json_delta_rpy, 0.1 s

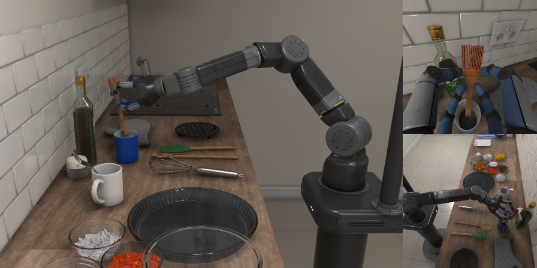R 765 -49 214, 89 -33 -31, -45 -59 -67, 34, tips 0 -29 146, 33 3 146, 2 21 146, -20 -1 146. Camera 516 1296 563, -1 -94 -33, -100 1 1

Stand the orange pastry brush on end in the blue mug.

{"arm": {"position": {"x": 1.1, "y": 0.0, "z": -11.7}, "rotation": {"roll": 0.3, "pitch": 1.1, "yaw": 0.0}, "grip": 0.12}}
